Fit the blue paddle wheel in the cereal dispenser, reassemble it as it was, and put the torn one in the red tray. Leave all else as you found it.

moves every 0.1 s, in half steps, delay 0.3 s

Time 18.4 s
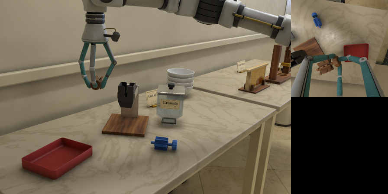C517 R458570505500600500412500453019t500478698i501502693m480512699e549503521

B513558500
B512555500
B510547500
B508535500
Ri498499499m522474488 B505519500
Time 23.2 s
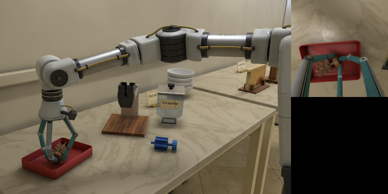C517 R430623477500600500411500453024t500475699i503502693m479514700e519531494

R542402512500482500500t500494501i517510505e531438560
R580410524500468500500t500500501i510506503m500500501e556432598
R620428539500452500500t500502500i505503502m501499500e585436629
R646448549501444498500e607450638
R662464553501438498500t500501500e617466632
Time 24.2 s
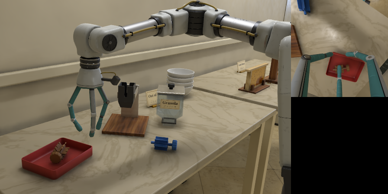C517 R459600487499600501437500422052t500468699i527516699m472516699e543512526

R666488552501434498500e654502567
R666494554501432498500e661502557
R666504554501434498500
R662514551501434498500
R647534545501440498500
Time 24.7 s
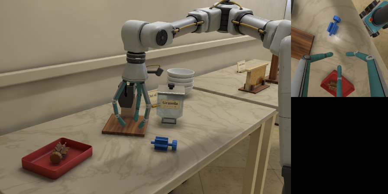C517 R493597498499600500480500402052t500468700i528516699m472516699e572511545

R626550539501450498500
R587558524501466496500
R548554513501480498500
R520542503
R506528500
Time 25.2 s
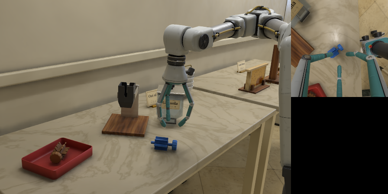C517 R525601509499600500524500403052t500468700i528516699m472516699e606516552

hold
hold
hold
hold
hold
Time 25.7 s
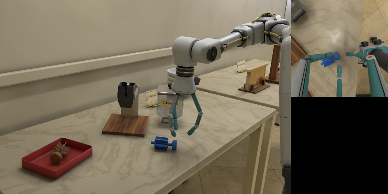C517 R531610511499600500533500405052t500468700i528516699m472516699e612521552

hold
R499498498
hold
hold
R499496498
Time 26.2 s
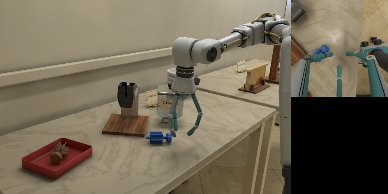C517 R531610511499600500532500405052t500468700i528516699m472516699e612521552

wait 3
R496498515502490499500
R488498534502480499500e506494500
R483498555501470498500e508496500
R480502565500464500500e511496499
R480516565500464500500
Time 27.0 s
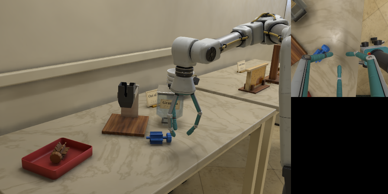C517 R531610512500600500533500406052t500468700i528516699m472516699e611521552

R482532557502468501500
R490550537502478501500
R495560519
R498556506
R500546500
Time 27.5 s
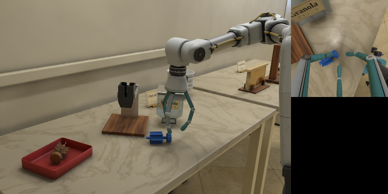C517 R527612524500600500554500416052t500468700i528516699m472516699e612520552

R501528498
hold
R501502498500500500500
hold
hold
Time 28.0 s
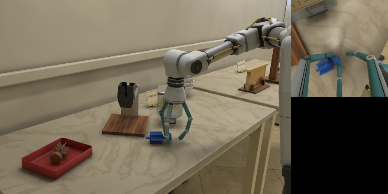C517 R526623527500600500558500419052t500468700i528516699m472516699e610525552

hold
Rt500506500i495498500m505498500
R501498496t500511500i491495500m509495500
Rt500512500i490494500m510494500
Rt500501500i499499500m501500500
Rt500506497i493496497m509494496
Rt500514495i485491494m519487493
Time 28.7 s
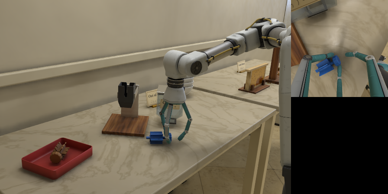C517 R526624527500600500558500419042t500474700i524514699m476514699e610525552

Rt500520493i478487491m524484490
Ri484491494m521482492
Rt500521493i490495496m519477491
Rt500518496i495498499m514478494
Rt500514497i498500501m510479495
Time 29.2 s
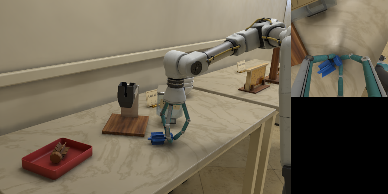C517 R526624527500600500558500419021t500478698i506503694m484516698e610525552

Rm510478494
hold
Rt500515496i498499499
R501494498t500516495m514478493
R501476498
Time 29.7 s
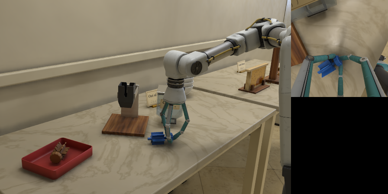C517 R526624527500600500558500419021t500478699i505503695m482515699e610525552

R501452498t500517495i497499499m515477493
R499412498500502500500m515477492e515466498
R494378498500506500500t500518495i497499499m516476492e513454497
R485350502502516501500i498498499m518476491e507440496
R476338506502528499500t500520493i496497497m520474489
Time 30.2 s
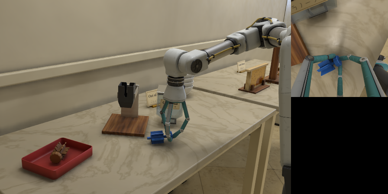C517 R526621527500600500558500419021t500478699i504503694m481514699e611524552

R461334512502544499500t500521493i494496497m522473488
R446340516502562501500m521473488
R430360522504578501500i496497498m521473489e441436488
R418382527506592502500
R413410530506598502500
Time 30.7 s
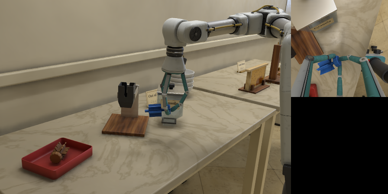C517 R523593528500600501547501411020t500479699i502502693m480513699e611513552

R410432531507602504500
R410452531507604506500i497498499e420468480
R410464531507604506500e423468477
R410476531506604508500
R410484531508602508500
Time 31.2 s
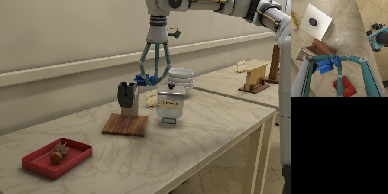C517 R507570534501600504486504401020t500479699i502502693m479513699e596501549

R417500529508594508500i498498499m521473488
R426514527508584508500e432500477
R447528519505560505500
R468536510503538505500
R487532503
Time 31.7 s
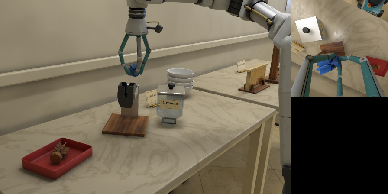C517 R488566542501600508424506435020t500479699i502502694m479513699e579496543

R496522499
R501510498501502502500
Rt499520494i499498500
hold
hold
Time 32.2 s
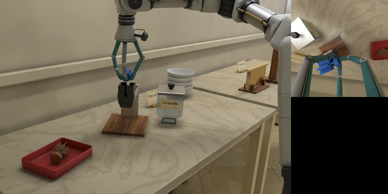C517 R481572545501600510409505460020t500479699i503502694m479513699e573498542

hold
R498502493498496499500
R496504491499494498500
R496508491497494497500
R496512493t499520494i499499499m522474488
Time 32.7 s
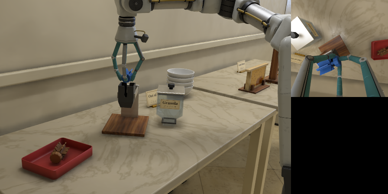C517 R481573545500600510409504460021t500479699i503502694m479513699e573499542

R500518494498498499500
R499524496
R501530496
R501534498
R501536496e497516503
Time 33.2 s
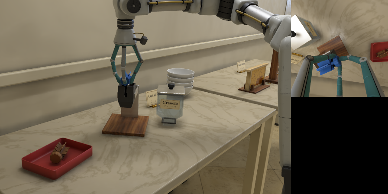C517 R480576544501600508410505457021t500479699i503503694m480513699e572500542

R501536498e498512501
R501536498t499520494i500499500e498512501
R501534498e495518503
R501538496
R499538498
